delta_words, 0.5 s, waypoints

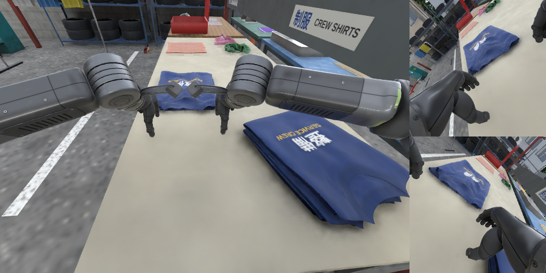R 60 308 406, -1 99 10, -8 -10 99, 69, tips 15 5 124, 21 89 126, 4 89 125, -13 90 122, -28 91 109. L -149 307 388, -1 99 10, 8 10 -99, 69, tips 15 -4 124, 21 -89 125, 4 -89 125, -12 -89 122, -27 -89 109. Base. Head -5 25. Camera 1165, 2 68 73, 100 -3 0

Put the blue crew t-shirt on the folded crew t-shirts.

R left 36 down 4 away 157 tipaway 1 ccw 10 open 1t500500500i500500500l500500500 L left 19 down 4 away 161 tipaway 1 cw 10 tipleft 1 open 1t500500500i500500500m500499500r500500500l500498500 B500500500
